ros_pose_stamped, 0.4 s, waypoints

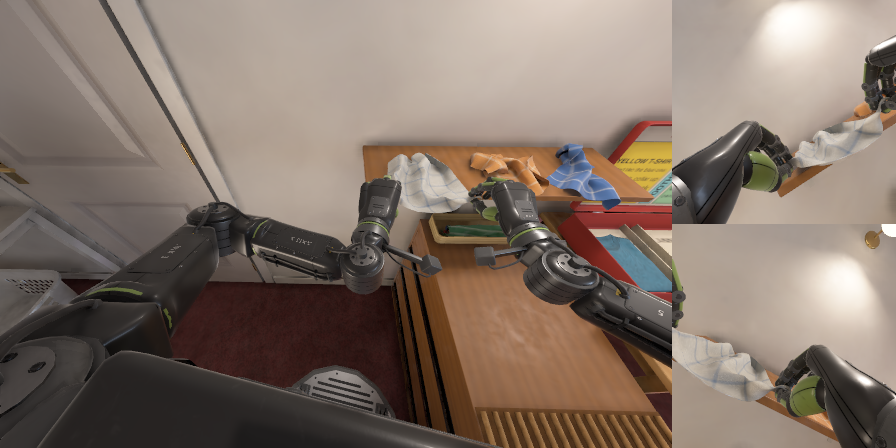R 537 -218 1071, 74 21 -64, 64 7 76, 0, tips 15 42 123, 20 55 126, 4 57 125, -13 51 122, -27 53 109. L 501 -31 1071, 77 -13 -62, -63 -1 -78, 0, tips 16 -44 123, 21 -56 125, 3 -56 125, -12 -51 122, -27 -54 109. Base. Head 12 50. Camera 110 14 1428, 62 13 -77, 21 -98 0
right_pose: {position: {x: 0.5366, y: -0.2182, z: 1.0711}, orientation: {x: 0.585, y: 0.691, z: 0.354, w: 0.236}}
right_gripper: {position: 0.0000}
right_thumb: {thumb_x: 0.0146, thumb_y: 0.0422, thumb_z: 0.1229}
right_index: {index_x: 0.0202, index_y: 0.0553, index_z: 0.1255}
right_middle: {middle_x: 0.0039, middle_y: 0.0566, middle_z: 0.1247}
right_ring: {ring_x: -0.0129, ring_y: 0.0510, ring_z: 0.1219}
right_little: {little_x: -0.0271, little_y: 0.0531, little_z: 0.1094}
left_pose: {position: {x: 0.5013, y: -0.0308, z: 1.0715}, orientation: {x: -0.618, y: 0.654, z: -0.349, w: 0.262}}
left_gripper: {position: 0.0000}
left_thumb: {thumb_x: 0.0159, thumb_y: -0.0436, thumb_z: 0.1226}
left_index: {index_x: 0.0214, index_y: -0.0558, index_z: 0.1251}
left_middle: {middle_x: 0.0034, middle_y: -0.0563, middle_z: 0.1246}
left_ring: {ring_x: -0.0124, ring_y: -0.0512, ring_z: 0.1218}
left_little: {little_x: -0.0272, little_y: -0.0538, little_z: 0.1094}
base: {forward: 0.0000, left: 0.0000, turn_left: 0.000}
head: {pan: 0.208, tilt: 0.872}

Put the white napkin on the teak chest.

right_pose: {position: {x: 0.5266, y: -0.2185, z: 1.0760}, orientation: {x: 0.584, y: 0.690, z: 0.355, w: 0.238}}
right_thumb: {thumb_x: 0.0167, thumb_y: 0.0582, thumb_z: 0.1159}
right_index: {index_x: 0.0201, index_y: 0.0449, index_z: 0.1212}
right_middle: {middle_x: 0.0042, middle_y: 0.0533, middle_z: 0.1225}
right_ring: {ring_x: -0.0129, ring_y: 0.0509, ring_z: 0.1219}
right_little: {little_x: -0.0272, little_y: 0.0531, little_z: 0.1094}
left_pose: {position: {x: 0.4918, y: -0.0313, z: 1.0759}, orientation: {x: -0.616, y: 0.654, z: -0.351, w: 0.263}}
left_thumb: {thumb_x: 0.0175, thumb_y: -0.0573, thumb_z: 0.1169}
left_index: {index_x: 0.0202, index_y: -0.0463, index_z: 0.1215}
left_middle: {middle_x: 0.0038, middle_y: -0.0520, middle_z: 0.1227}
left_ring: {ring_x: -0.0125, ring_y: -0.0518, ring_z: 0.1218}
left_little: {little_x: -0.0273, little_y: -0.0537, little_z: 0.1094}
base: {forward: -0.0958, left: 0.0000, turn_left: -0.002}
head: {pan: 0.206, tilt: 0.872}
